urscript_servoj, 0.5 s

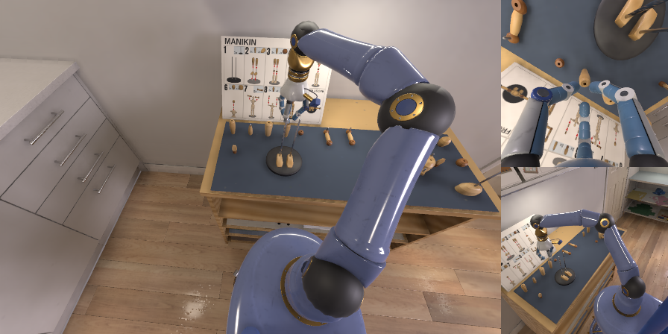R joints -152 -42 -118 76 -36 84 -66, 570 67 108, -1 0 -100, -13 99 0, 27, tips 0 -17 147, 15 9 147, -26 15 147. Torso joints 369. Base. Camera 12 157 583, 57 5 -82, 9 -100 0
servoj([-2.6545, -0.7267, -2.0662, 1.3211, -0.6286, 1.4603, -1.1556])
rq_move(206)
set_thumb([0.000, -0.017, 0.147])
set_index([0.015, 0.009, 0.147])
set_middle([-0.026, 0.015, 0.147])
set_torso([0.369])
set_base([0.000, 0.000, 0.0000])

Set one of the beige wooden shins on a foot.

servoj([-2.6534, -0.7320, -2.0693, 1.3361, -0.6331, 1.4423, -1.1416])
rq_move(183)
set_thumb([0.000, -0.028, 0.147])
set_index([0.025, 0.014, 0.147])
set_middle([-0.024, 0.014, 0.147])
set_base([0.000, 0.000, -0.0006])
